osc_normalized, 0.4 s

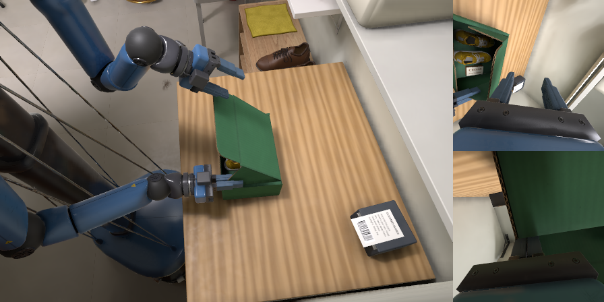R 474 -115 118, 100 5 -8, -5 100 -1, 6. L 469 65 318, 80 2 -60, 59 18 79, 58. Base. Camera 460 -423 868, -2 48 -88, 100 -4 -4

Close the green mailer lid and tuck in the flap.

[0.000, 0.000, 0.000, 0.000, 0.000, 0.000, 0.99, -0.041, -0.255, 0.004, 0.175, 0.070, -0.129, -0.23, 0.000, 0.000, 0.000]
